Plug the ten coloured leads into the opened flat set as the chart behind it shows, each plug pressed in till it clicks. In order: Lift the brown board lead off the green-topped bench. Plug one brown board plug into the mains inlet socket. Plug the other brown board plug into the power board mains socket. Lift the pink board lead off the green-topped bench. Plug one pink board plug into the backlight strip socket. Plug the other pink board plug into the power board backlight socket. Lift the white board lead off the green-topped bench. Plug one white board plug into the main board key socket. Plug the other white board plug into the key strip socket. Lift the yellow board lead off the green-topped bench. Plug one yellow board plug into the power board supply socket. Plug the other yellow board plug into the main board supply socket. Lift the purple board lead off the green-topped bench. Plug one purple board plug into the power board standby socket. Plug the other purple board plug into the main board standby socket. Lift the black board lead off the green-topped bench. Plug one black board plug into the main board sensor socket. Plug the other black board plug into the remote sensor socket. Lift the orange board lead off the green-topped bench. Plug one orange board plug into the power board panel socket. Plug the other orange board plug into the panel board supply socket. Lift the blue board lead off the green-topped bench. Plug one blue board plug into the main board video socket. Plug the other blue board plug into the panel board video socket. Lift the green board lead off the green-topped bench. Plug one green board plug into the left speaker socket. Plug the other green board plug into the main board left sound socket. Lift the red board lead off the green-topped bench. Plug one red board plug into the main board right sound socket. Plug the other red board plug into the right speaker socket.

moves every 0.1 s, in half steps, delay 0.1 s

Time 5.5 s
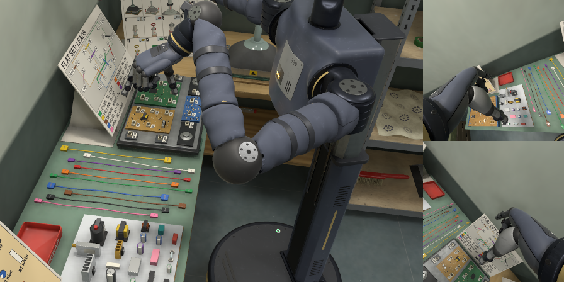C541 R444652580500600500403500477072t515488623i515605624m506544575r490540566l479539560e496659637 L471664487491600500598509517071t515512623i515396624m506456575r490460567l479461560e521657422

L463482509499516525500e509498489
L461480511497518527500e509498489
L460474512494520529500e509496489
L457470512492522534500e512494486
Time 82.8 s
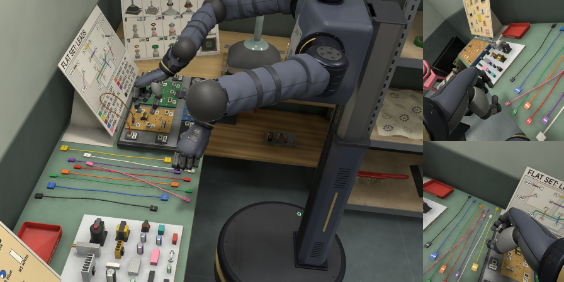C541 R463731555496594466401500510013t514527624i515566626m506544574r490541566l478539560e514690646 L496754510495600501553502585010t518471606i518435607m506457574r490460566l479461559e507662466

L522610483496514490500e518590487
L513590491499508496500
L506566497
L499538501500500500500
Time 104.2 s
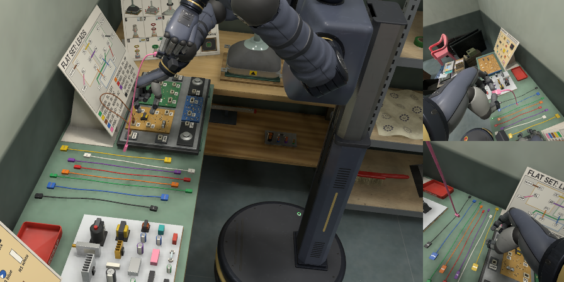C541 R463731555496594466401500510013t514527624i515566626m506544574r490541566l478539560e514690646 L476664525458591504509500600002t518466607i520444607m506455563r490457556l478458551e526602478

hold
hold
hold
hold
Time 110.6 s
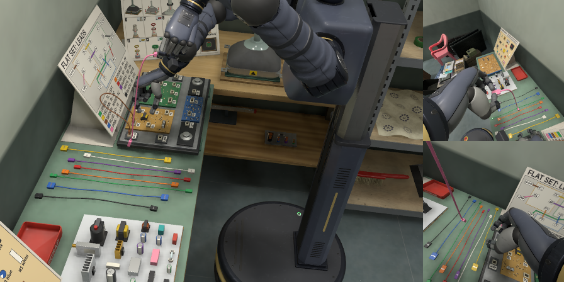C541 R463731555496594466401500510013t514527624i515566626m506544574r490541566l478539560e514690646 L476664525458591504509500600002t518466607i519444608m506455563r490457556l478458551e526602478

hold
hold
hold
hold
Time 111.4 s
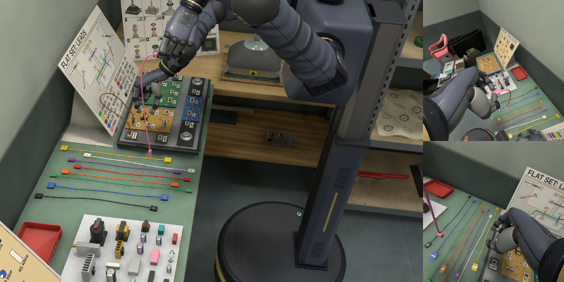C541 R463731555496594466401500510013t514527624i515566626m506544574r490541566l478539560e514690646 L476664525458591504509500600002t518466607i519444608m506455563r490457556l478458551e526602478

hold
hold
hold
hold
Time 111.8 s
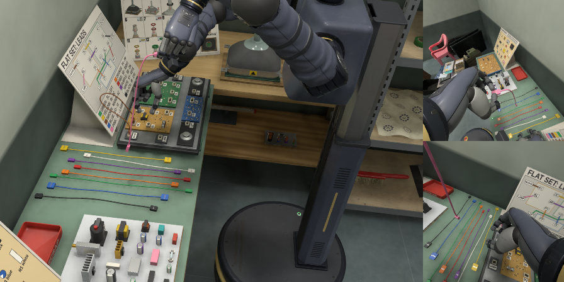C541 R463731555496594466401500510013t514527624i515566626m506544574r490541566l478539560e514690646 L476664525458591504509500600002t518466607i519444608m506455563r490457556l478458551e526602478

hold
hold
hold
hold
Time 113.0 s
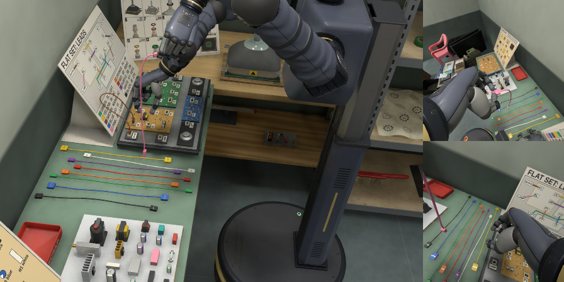C541 R463731555496594466401500510013t514527624i515566626m506544574r490541566l478539560e514690646 L476664525458591504509500600002t518466607i519444608m506455563r490457556l478458551e526602478

hold
hold
hold
hold
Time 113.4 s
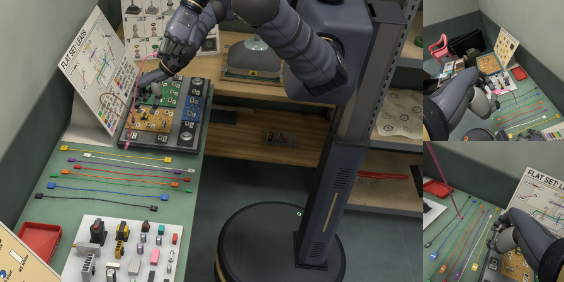C541 R463731555496594466401500510013t514527624i515566626m506544574r490541566l478539560e514690646 L476664525458591504509500600002t518466607i519444608m506455563r490457556l478458551e526602478

hold
hold
hold
hold
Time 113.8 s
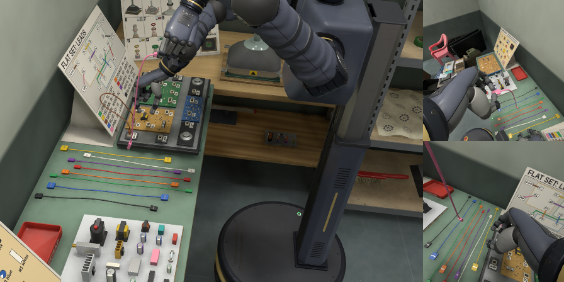C541 R463731555496594466401500510013t514527624i515566626m506544574r490541566l478539560e514690646 L476664525458591504509500600002t518466607i519444608m506455563r490457556l478458551e526602478

hold
hold
hold
hold
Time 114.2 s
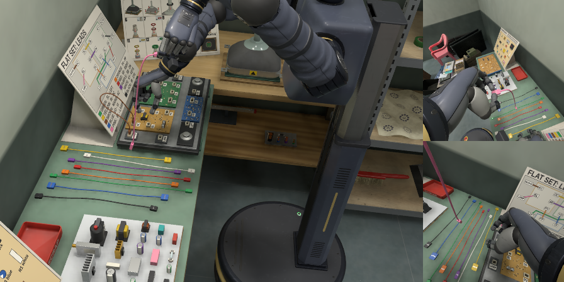C541 R463731555496594466401500510013t514527624i515566626m506544574r490541566l478539560e514690646 L476664525458591504509500600002t518466607i519444608m506455563r490457556l478458551e526602478

hold
hold
hold
hold
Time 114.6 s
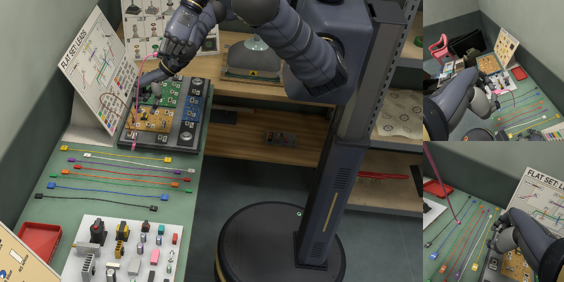C541 R463731555496594466401500510013t514527624i515566626m506544574r490541566l478539560e514690646 L476664525458591504509500600002t518466607i519444608m506455563r490457556l478458551e526602478

hold
hold
hold
Lt501493496i501505498
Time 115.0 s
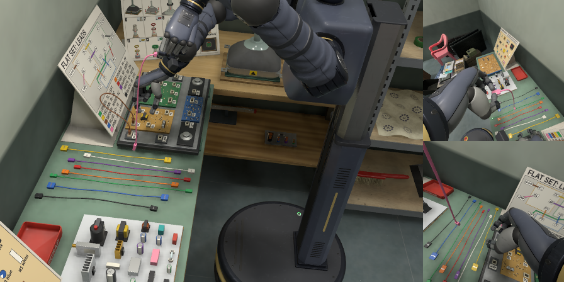C541 R463731555496594466401500510013t514527624i515566626m506544574r490541566l478539560e514690646 L476664525458591504509500600002t518466607i519444608m506455563r490457556l478458551e526602478

hold
hold
hold
hold
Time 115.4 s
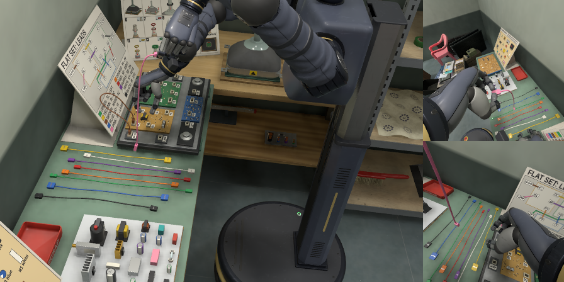C541 R463731555496594466401500510013t514527624i515566626m506544574r490541566l478539560e514690646 L476664525458591504509500600001t518466606i519443608m506455563r490457556l478458551e526602478

hold
hold
hold
hold
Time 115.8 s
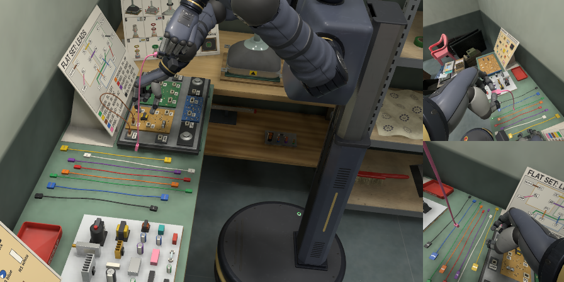C541 R463731555496594466401500510013t514527624i515566626m506544574r490541566l478539560e514690646 L476664525458591504509500600001t518466606i519443609m506455563r490457556l478458551e526602478

hold
hold
R496506487500500506500
R489514472501502513500
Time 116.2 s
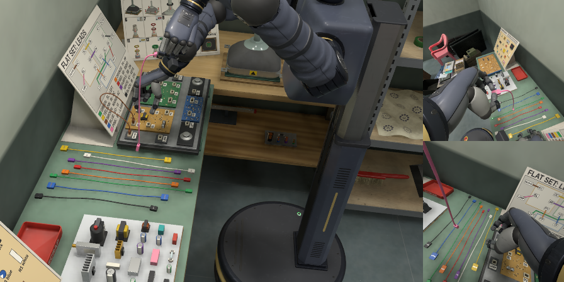C541 R463731554496594466401499510013t514527624i515566626m506544574r490541566l478539560e514690645 L476664525458591504509500600001t518466606i519443609m506455563r490457556l478458551e526602478

R481526452500506521500
R475534436500508530500
R472536423498508534500e502534418
R472532418498508534500e503528411
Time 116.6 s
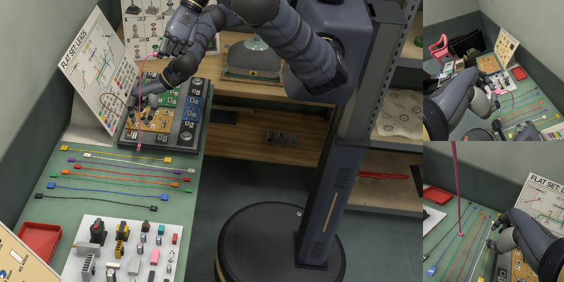C541 R458737543478592467403482514013t514527624i515566626m506544574r490541566l478539560e514697632 L476664525458591504509500600001t518466606i519443609m506455563r490457556l478458551e526602478

R480518429
R490504447500502508500
R495498470
R498500486
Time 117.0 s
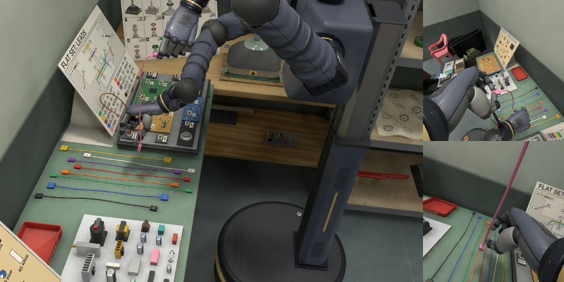C541 R453741529466588467406470517013t514527624i515566626m506544574r490541566l478539560e515699619 L476665525458591504509500600001t518466606i519443609m506455563r490457556l478458551e526602478

hold
Lt500494497i501506496
R500498500
hold
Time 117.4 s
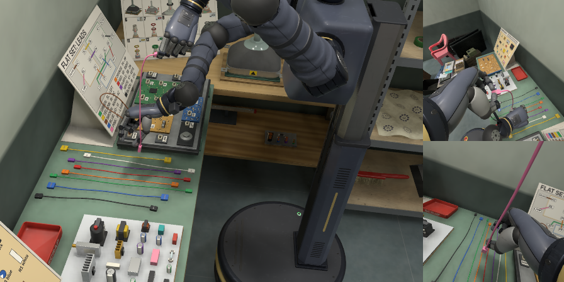C541 R453741528466588467406470517013t514527624i515566626m506544574r490541566l478539560e515699618 L476664525458591504509500600001t518466606i518443608m506455563r490457556l478458551e526602478

hold
hold
hold
hold
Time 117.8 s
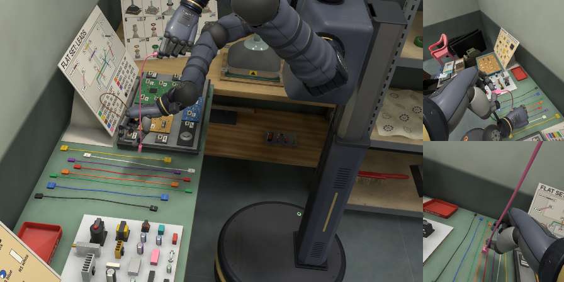C541 R453740528466588467406470517013t514527624i515566626m506544574r490541566l478539560e515699618 L476664525458591504509500600001t518466606i518443608m506455563r490457556l478458551e526602478

R501500507
R500500518
R502502533500500497500
R505502541500498494500e498496542
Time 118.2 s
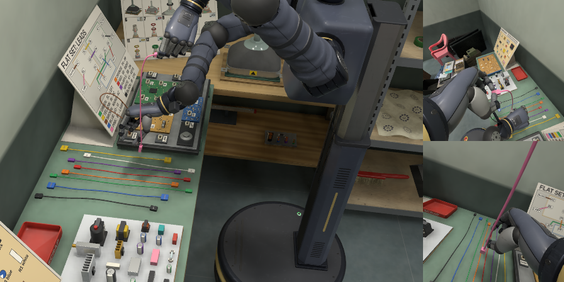C541 R453740531466588467406470517013t514527624i515566626m506544574r490541566l478539560e515700622 L476664525458591504509500600001t518466606i518443608m506455563r490457556l478458551e526602478

R513506539499496487500e498492542
R521510529500494479500e499492535
R527514521502494472500e498492528
R529516520502494469500e497492524
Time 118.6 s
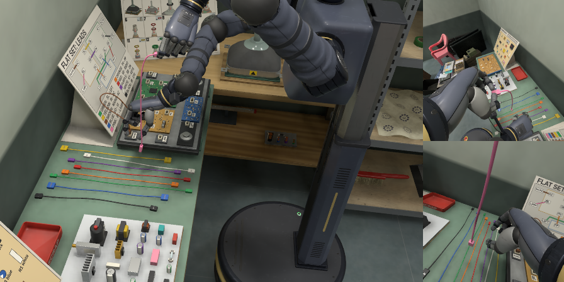C541 R457742538478591466403482514013t514527624i515566626m506544574r490541566l478539560e514698630 L476664525458591504509500600001t518466606i518443608m506455563r490457556l478458551e526602478

R523512514501494475500
R515508511500496482500
R511504506501496489500
R507502505500498494500
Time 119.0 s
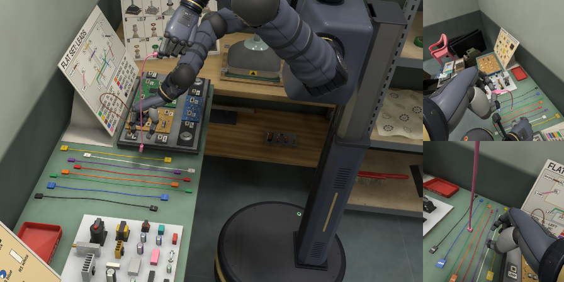C541 R462745541495594466401498511013t514527624i515566626m506544574r490541566l478539560e514697633 L476664525458591504509500600001t518466606i518443608m506455563r490457556l478458551e526602478

hold
R500502500
hold
hold
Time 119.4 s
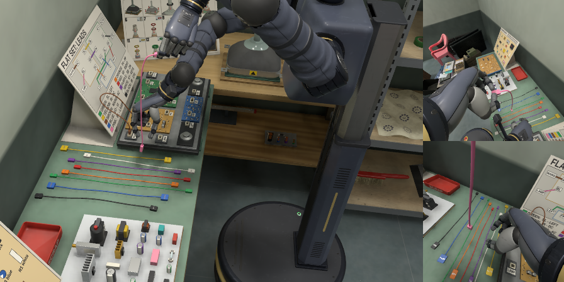C541 R463745542496594466400500510013t514527624i515566626m506544574r490541566l478539560e514697633 L476664525458591504509500600001t518466606i518443608m506455563r490457556l478458551e526602478

R503498492500502506500
R505496479499504514500
R508494461497506521500
R507494448497508524500
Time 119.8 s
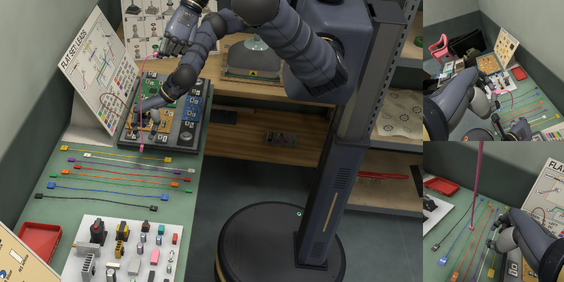C541 R463745539489593466401493512013t514527624i515566626m506544574r490541566l478539560e515699629 L476664525458591504509500600001t518466606i518443608m506455563r490457556l478458551e526602478

R501496448498506515500e500506449 Lt501495498i502507496
R497498455
R496498471
R498498486
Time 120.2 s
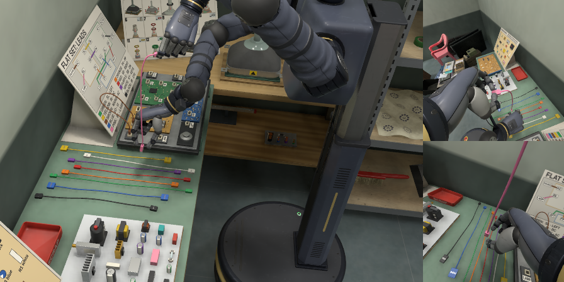C541 R463744528480591465402484515013t514527624i515566626m506544574r490541566l478539560e515700620 L476664525458591504509500600001t518466607i520444608m506455563r490457556l478458551e526602478

hold
hold
hold
hold
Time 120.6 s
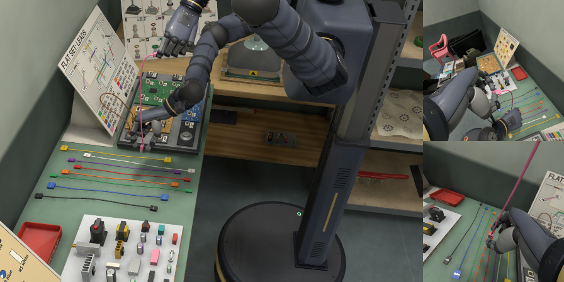C541 R463744527480591465402484515013t514527624i515566626m506544574r490541566l478539560e515700619 L476664525458591504509500600001t518466607i520444608m506455563r490457556l478458551e526602478

hold
R503498503503504503500t501505500i501493500
R505496503505506503500
Rt501505500i501493499
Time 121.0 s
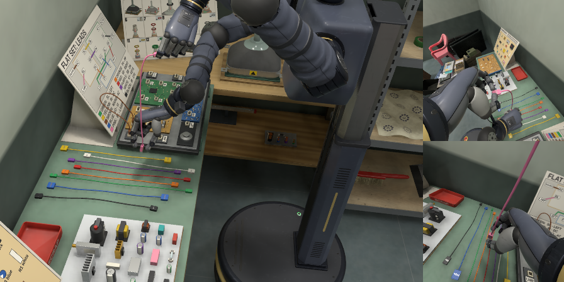C541 R463743528478592467403483517009t515529624i515562626m506544574r490541566l478539560e515700618 L476664525458591504509500600001t518466607i520444608m506455563r490457556l478458551e526602478

R501498499500502500500t500504500i501493499
R500500500t500504500
Rt499504500i500496500
Rt500501500i500499500
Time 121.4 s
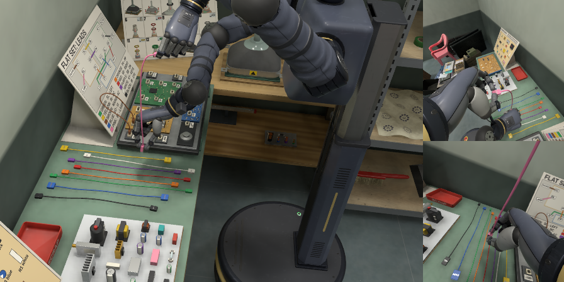C541 R463743527477592467403483518000t515534624i516555625m506544574r490541566l478539560e515700618 L476664525458591504509500600001t518466607i520444608m506455563r490457556l478458551e526602478

Rt501504498i501496498m500500499r500500499l501500499
Rt501508497i501491496m500500497r500500497l501500497
Rt501511497i501490496
Rt501510497m500500497r500500497l501500497
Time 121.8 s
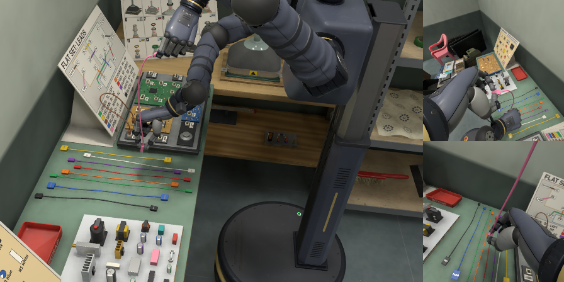C541 R463743527477592467403483518000t515535624i516554625m506544572r490541564l479539558e515700618 L476664525458591504509500600001t518466607i520445607m506455563r490457556l478458551e526602478

Rm500500497r500500497
R503498503m500500497l500500498 L500502500501502501500
R511496512501500499500m500500497r500500497l500500498 L499514501503508500500
R519492524502498496500 L496528501503516497500
